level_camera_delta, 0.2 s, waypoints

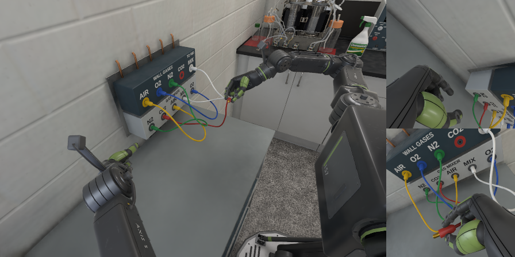R 123 418 637, -54 46 -71, -64 32 70, 0, tips 9 37 123, 24 56 125, 7 45 63, -10 42 56, -22 42 51. L -196 409 380, 28 27 92, 80 -60 -7, 17, tips 15 -24 124, 15 -69 125, 7 -43 74, -10 -40 66, -21 -39 59. Base. Camera 694, -3 66 75, 100 4 0

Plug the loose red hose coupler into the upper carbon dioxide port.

R493483520497519498500t508519493i496482492m500500500r500500500l500500500 L500500500500500500500t500500500i499500500m500500500r500500499l500500500 B500500500
